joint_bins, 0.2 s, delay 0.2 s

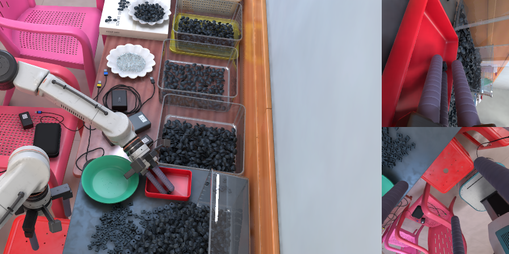R joints 121 16 85 77 75 125 -162, 592 9 173, 0 0 -100, 0 -100 0, 116. L joints 108 41 53 67 5 -22 -157, 905 237 23, 72 -56 -40, 31 -25 92, 20. Torso joints 389. Camera 871 -554 1327, 5 63 -78, 99 6 12

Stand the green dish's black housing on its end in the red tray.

128 128 128 128 128 128 128 255 128 128 128 128 128 128 128 41 128
